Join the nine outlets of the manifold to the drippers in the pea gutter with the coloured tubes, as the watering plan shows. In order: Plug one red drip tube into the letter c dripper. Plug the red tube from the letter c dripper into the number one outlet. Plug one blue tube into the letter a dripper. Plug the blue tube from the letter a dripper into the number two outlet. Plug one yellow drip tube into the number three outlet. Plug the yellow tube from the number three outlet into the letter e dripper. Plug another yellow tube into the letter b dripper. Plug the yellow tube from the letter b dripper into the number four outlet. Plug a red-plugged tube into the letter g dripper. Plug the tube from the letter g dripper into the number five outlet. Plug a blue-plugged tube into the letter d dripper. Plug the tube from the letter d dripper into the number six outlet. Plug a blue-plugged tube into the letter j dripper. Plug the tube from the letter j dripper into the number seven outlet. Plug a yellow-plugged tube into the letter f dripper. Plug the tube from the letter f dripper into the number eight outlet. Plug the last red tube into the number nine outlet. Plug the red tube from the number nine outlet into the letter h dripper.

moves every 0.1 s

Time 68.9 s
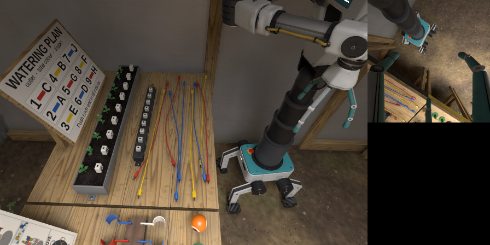C549 R607636372500600500510500400175t500404700i583548700m417548700e543573432

R501499500
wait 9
R501495500t500506500i495497500m505497500e499494501
R501491500t500512500i490494500m510494500e499486500
R501490500t500512500i490494500m510494500
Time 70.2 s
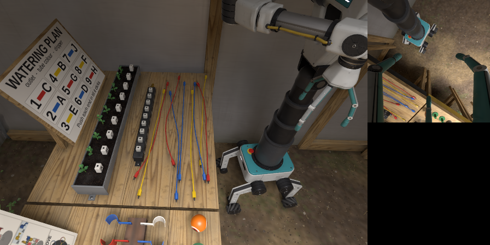C549 R607635372500600500510500400160t500414700i575543700m425543700e543571432

Rt500511500i491495500m509495500
Rt500511500i490495500m510495500
Rt500511500i491495500m509495500
Rt500511500i491495500m509495500
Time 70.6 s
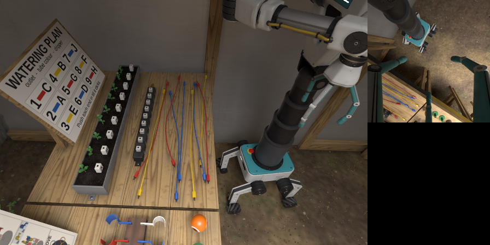C549 R607634372500600500510500400133t500428700i563537700m437537700e542569432

Rt500511500i491494500m509494500
Rt500511500i491494500m509494500
Rt500511500i490494500m510494500
R502499500t500511500i490495500m510495500
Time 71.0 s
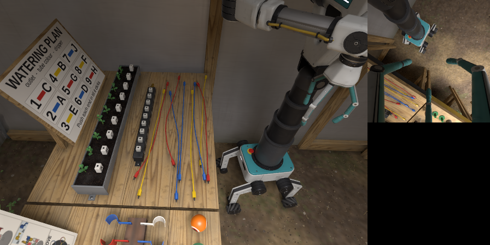C549 R607634372500600500510500400104t500443700i551529700m449529700e542569432

Rt500511500i490495500m510495500
Rt500512500i490494500m510494500
Rt500512494i490494499m510494499
Rt500512483i490494489m510494489
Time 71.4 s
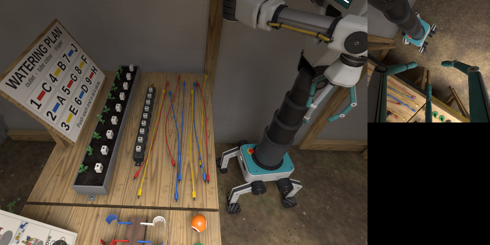C549 R608634372500600500510500400073t500459696i538522699m462522699e543569432

Rt500512471i490494478m510494478
Rt500511476i490494471m510494471
Rt500511486i491495479m509495479
Rt500510496i491495490m509495490
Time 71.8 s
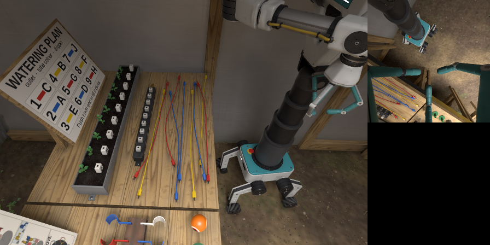C549 R608634372500600500510500400040t500475668i524514668m476514668e543569432

Rt500506499i492495498m508495498
Rt500505500i496497500m504497500
Rt500503500i496498500m504498500
Rt500505498i495498498m505498498
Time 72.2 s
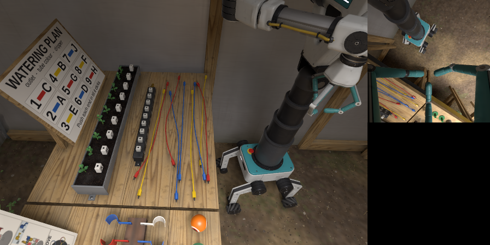C549 R608634372500600500510500400025t500481667i517510667m483510667e543569432

Rt500501499i498499499m502499499 B501502500
Rt500500501i500500501m500500501 B504509500
Ri501500501m499500501 B508518500
B512529500
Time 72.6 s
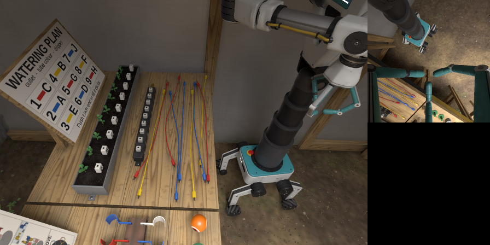C549 R606633369500600499510499400023t500482668i516509667m484509667e541569428

B515538500
B519547500
B522553501
B525558501
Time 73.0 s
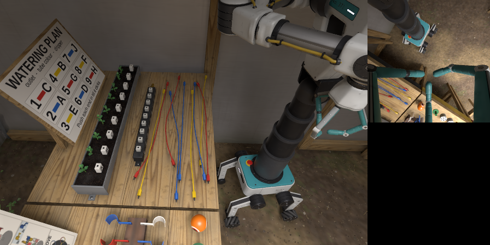C549 R600634346500600500510500400023t500482668i516509667m484509667e536569408

B526562500
B527564500
B528565500
B528565501
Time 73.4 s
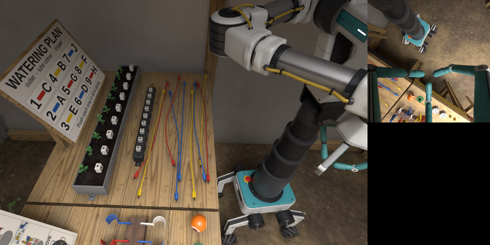C549 R592634319500600500510500400023t500482668i516509667m484509667e528569382

B527563501
B525559501
B523554500
B520548500
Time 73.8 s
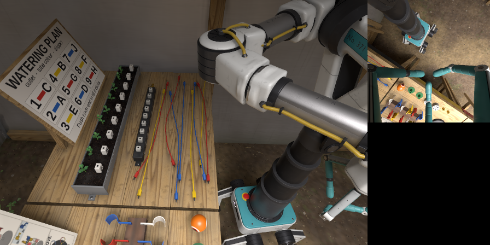C549 R584634293500600500510500401023t500482668i516509667m484509667e519569356

B516539500
B512530500
B509521500
B505511500
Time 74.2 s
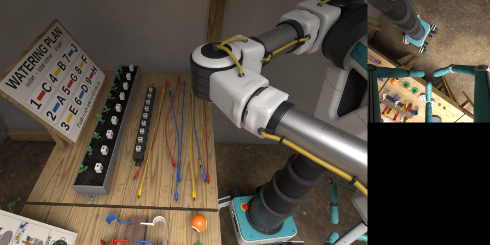C549 R581634282500600500510500401023t500482668i516509667m484509667e515569343

hold
hold
hold
hold
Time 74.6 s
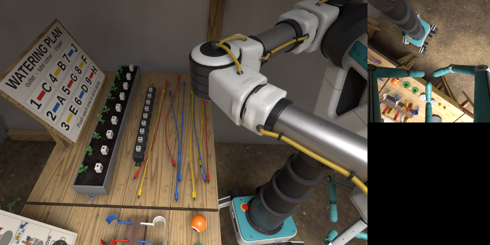C549 R580633283500600500510500401023t500482668i516509667m484509667e514569343

hold
hold
hold
hold
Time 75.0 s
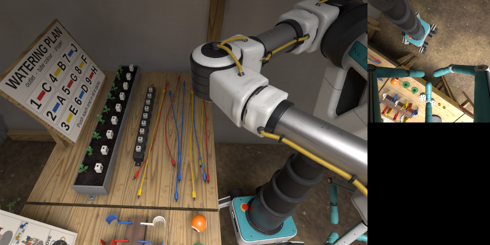C549 R580634282500600500510500401023t500482668i516509667m484509667e515569341

hold
R501499500
R501494500e500486501
R501486500
R501476500e499458502
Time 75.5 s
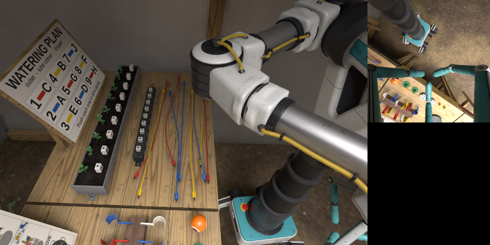C549 R580632282500600500510500401023t500482668i516509667m484509667e515566342

R501470500e499452502
R501466500e500447502
R501469500e500456502
R501471501e500462502
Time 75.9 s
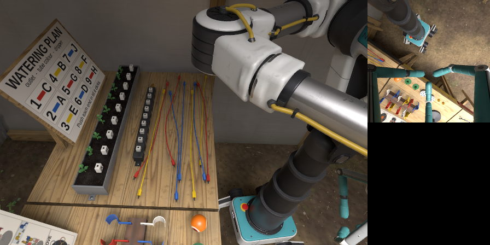C549 R580624282500600500510500401023t500482668i516509667m484509667e515551342

R501474500e499465501
R501476500e499465501
R502482500e500471501
Re500480501
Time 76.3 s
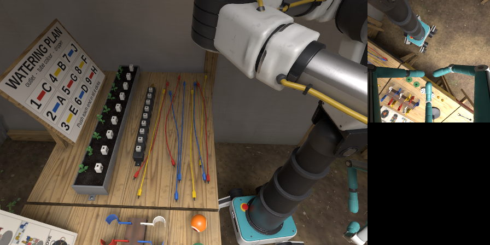C549 R580615282500600500510500401023t500482668i516509667m484509667e515540342

hold
hold
hold
hold
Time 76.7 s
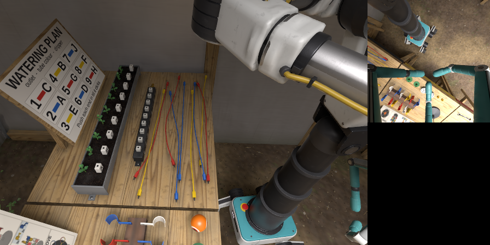C549 R580614282500600500510500401023t500482668i516509667m484509667e515538342

R502499501500501499500
R506500502500502496500
R512500505500505492500e494506509
R520499507501509487500e492511511
R527497510502513481500
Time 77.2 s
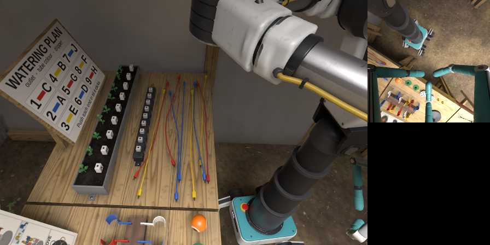C549 R583614283507600500506500400023t500482668i516509667m484509667e514540344

R534493511503518475500e486518521
R540490512505522470500e484521528
R544482511507527465500e483523533
R547472508509531459500e482530539
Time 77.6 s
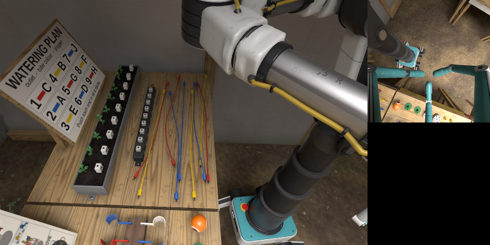C549 R597612286535594499485505401023t500482668i516509667m484509667e510546351

R546461503512536454500e483538544
R540452497517541450500e483543551
R529442489522545446500e487548554
R514437480528549442500e490552560
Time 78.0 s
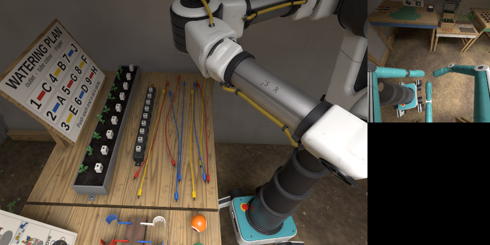C549 R612596286574566488456535417023t500482668i516509667m484509667e505557365

R493436470533552438500e495554564
R469442462539553434500e500557569
R444456457545554431500e506558573
R420478454550554428500e513558574
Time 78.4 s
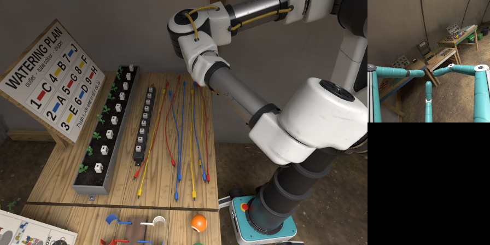C549 R608574273588518456465588467023t500482668i516509667m484509667e504572384

R403501455552554430500e516549570
R392522458552552433500e516538562
R387541467551551436500
R385561480550550438500
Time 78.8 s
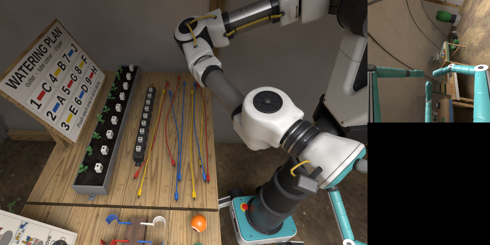C549 R574575258555499417535591522023t500482668i516509667m484509667e508584404

R389580498549550439500
R397596518548550440500e517514547
R411608538547550441500
R426611553546549446500
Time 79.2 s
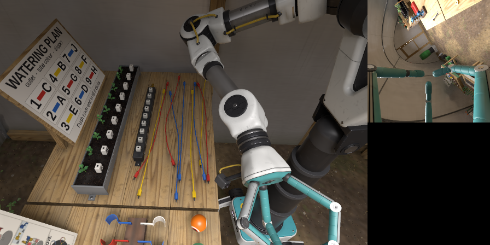C549 R537603259513524404592533521023t500482668i516509667m484509667e513588418

R440606564544546454500
R453596572542544461500e507496527
R465586579540541467500e506494523
R478576584539539471500e505494521
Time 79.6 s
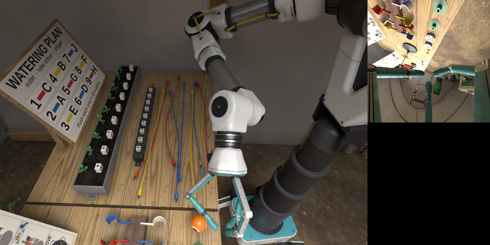C549 R520634279493559420598488483023t500482668i516509667m484509667e516589428

R488566587538536475500e504493518
R497555587536533478500
R503545585534529481500
R507535581531526484500
